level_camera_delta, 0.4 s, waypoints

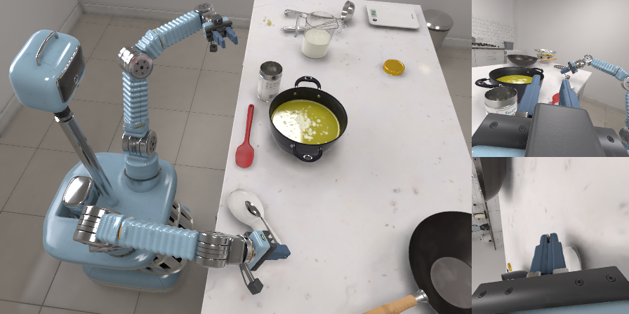R 140 863 312, 79 59 19, -50 79 -36, 2. L -8 714 976, 40 -17 -90, -91 4 -41, 34. Camera 1817, 2 82 58, 100 -2 0

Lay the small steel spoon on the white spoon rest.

R500505500500500500498 L500500500
